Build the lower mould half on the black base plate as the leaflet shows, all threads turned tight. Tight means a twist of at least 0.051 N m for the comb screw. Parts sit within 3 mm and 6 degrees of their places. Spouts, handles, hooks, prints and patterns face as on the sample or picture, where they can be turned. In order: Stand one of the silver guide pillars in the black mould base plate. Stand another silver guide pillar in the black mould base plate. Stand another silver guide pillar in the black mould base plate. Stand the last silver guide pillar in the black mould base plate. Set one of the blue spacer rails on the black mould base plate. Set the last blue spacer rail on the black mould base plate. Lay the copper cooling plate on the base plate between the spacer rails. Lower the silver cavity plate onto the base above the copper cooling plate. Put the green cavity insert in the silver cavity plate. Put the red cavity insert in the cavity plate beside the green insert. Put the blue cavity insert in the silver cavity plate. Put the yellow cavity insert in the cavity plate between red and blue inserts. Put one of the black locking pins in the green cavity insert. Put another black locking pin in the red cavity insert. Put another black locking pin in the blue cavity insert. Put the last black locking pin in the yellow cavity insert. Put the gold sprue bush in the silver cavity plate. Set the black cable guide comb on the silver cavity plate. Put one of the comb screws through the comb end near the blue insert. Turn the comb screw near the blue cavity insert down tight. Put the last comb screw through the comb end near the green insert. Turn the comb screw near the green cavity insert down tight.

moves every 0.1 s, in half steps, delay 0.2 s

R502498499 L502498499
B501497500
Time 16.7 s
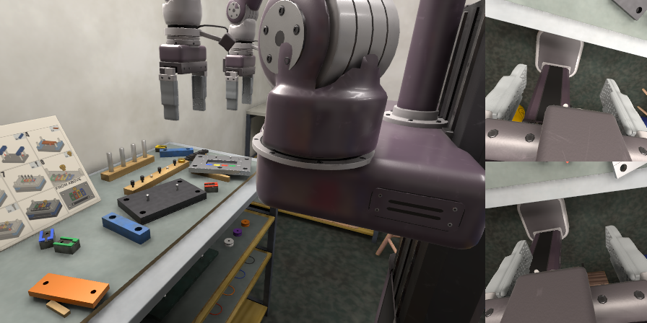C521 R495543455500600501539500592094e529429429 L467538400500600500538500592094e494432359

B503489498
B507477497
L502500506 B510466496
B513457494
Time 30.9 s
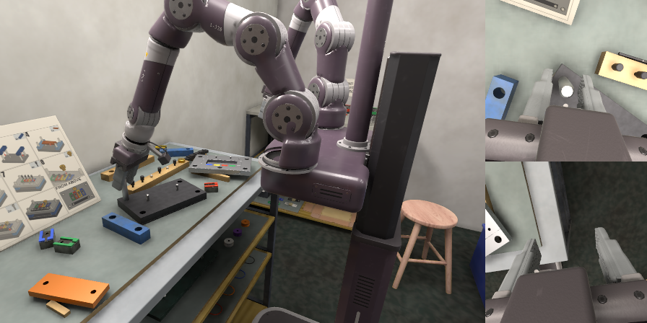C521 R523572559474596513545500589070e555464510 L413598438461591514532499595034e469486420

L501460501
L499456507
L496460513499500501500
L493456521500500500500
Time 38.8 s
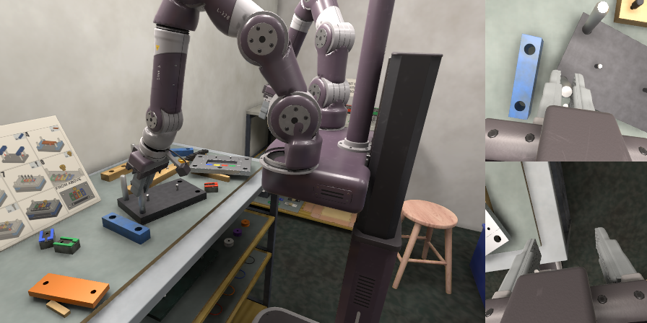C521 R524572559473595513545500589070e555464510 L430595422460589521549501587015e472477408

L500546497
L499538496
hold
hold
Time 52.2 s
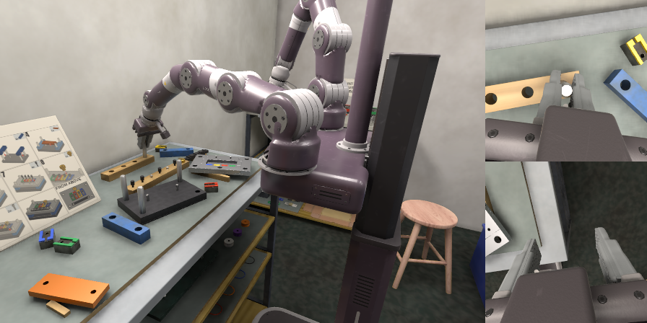C521 R524573559474596513545500589070e555464510 L400598526463585537571501570015e467525459

L503436497
L509430494
L533446482500506500500
L562470469500510500500
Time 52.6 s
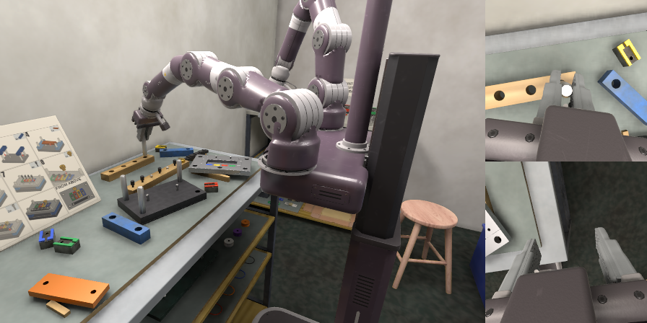C521 R523573559474596513545500589070e555464510 L400589526463585537571501570015e468519458

L589486454500514500500
L606494440499518499500
L606498431500520497500
L596498424500520497500
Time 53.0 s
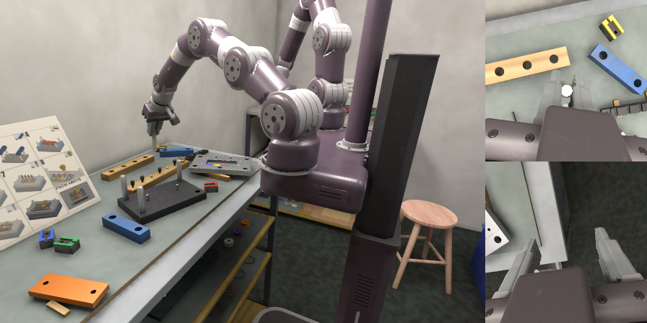C521 R524573559474596513545500589070e555464510 L416583519466585540577501564015e475500454

L587500417499518499500
Re499498501 L582502410497518500500e543466441
L582502401497520500500
L584504397499520499500
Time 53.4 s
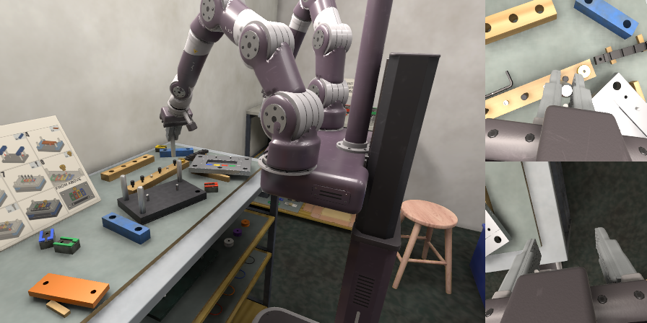C521 R523573559474596513545500589070e555464510 L436583503472585545585500552015e484485444

L581508394499520499500
Re500498500 L575514389499522499500e551496421
Re500498500 L565518387497520497500e537492435
L554522390497518497500e517484452
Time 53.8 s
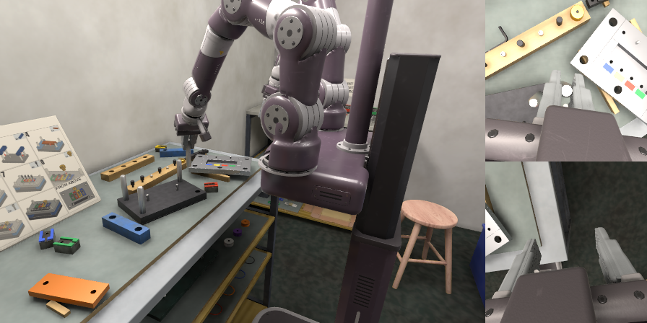C521 R524573559474596513545500589070e555464511 L454584481479585549592501539015e498482425

L541520405499516499500e499482470
Re499494504 L526516432500512500500e490488482
L514510460e492496491
L507504484499502499500e497498497
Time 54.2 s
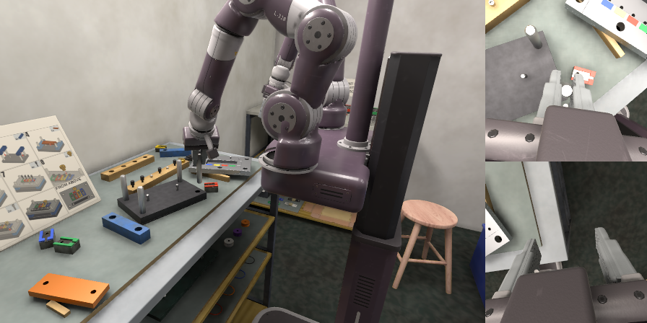C521 R524572559474596513545500589070e554463512 L465588460486585551596500526015e503479414

Le497500500
hold
hold
L493502499501500501500
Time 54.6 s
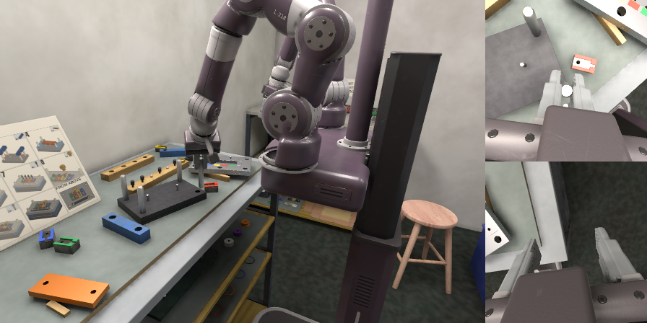C521 R524573559474596513545500589070e554463512 L466589456487585550597500525015e502478412

Re501500499 L484508499e477508506
L484514499501500501500e472510508
L490518499e479514507
L496520499e484516507
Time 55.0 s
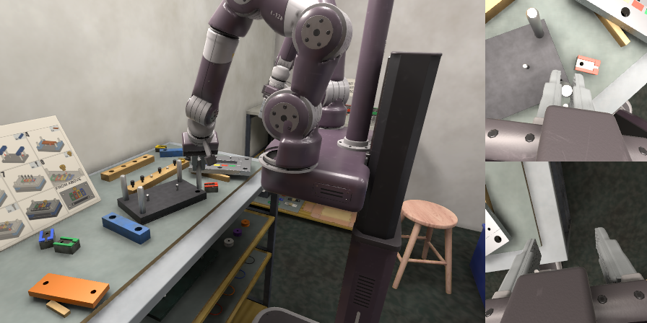C521 R524573559474596513545500589070e554463512 L464591456487585551597500524015e500479413

L503524497e484518507
L501526496
L501532496
L500538497
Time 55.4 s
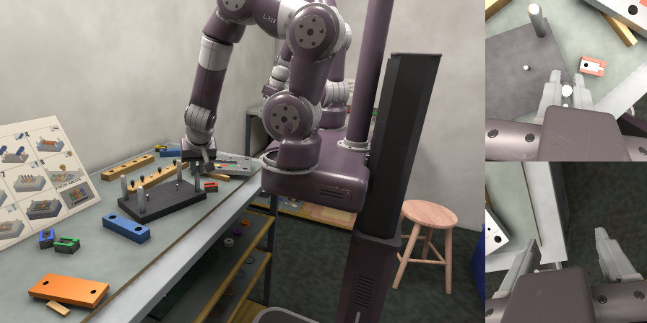C521 R524573559474596513545500589070e554463512 L463594457486584552597501525015e496482415

L500540497
L500532497
hold
L501526496
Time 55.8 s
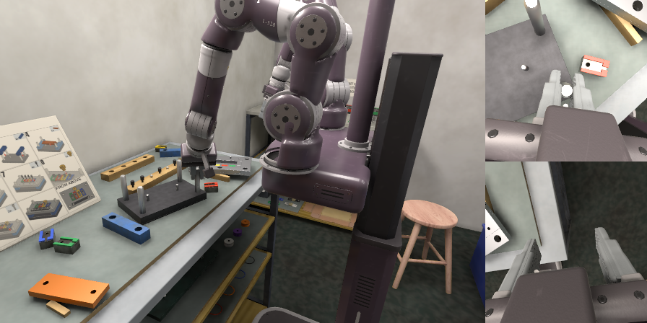C521 R524573559473595513545500589070e554463512 L463598457486584553597501524016e494485415

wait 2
L501528496
L501530496
L501532496
hold
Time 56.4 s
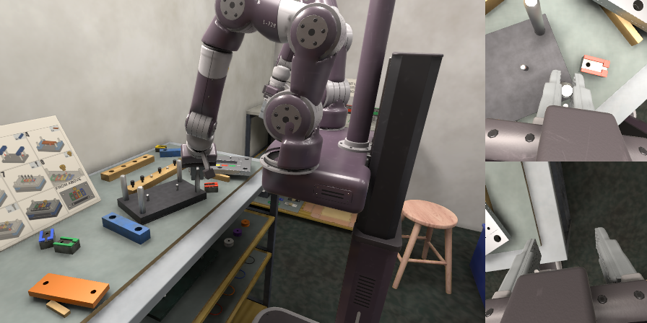C521 R524573559473595513545500589070e554463512 L463598457486584553597501524015e494486415

hold
L501516496
L501504496496500499519
L500502497
hold
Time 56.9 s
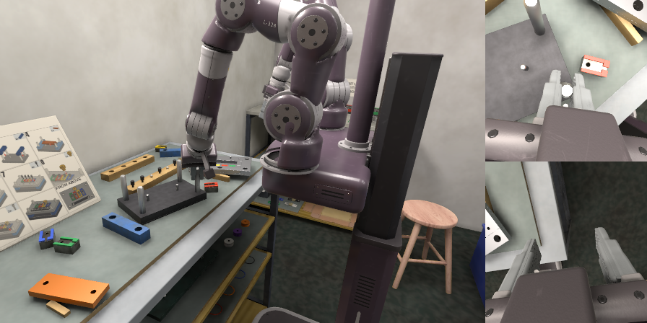C521 R524573559473596513545500589070e554463512 L463598457486584553597501524015e494486415

hold
hold
hold
hold
